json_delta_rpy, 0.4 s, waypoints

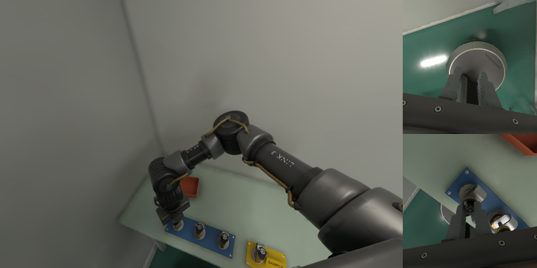R 372 35 91, 0 0 -100, 42 -91 0, 16. L 189 260 18, 0 0 -100, 50 -87 0, 30. Base. Camera 132 -17 748, 73 -15 -67, -21 -98 0

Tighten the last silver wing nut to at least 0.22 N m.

{"right": {"position": {"x": 0.0, "y": -0.7, "z": -0.2}, "rotation": {"roll": -0.4, "pitch": -0.3, "yaw": -53.5}, "grip": 0.00}, "left": {"position": {"x": 0.1, "y": -0.1, "z": 0.2}}}
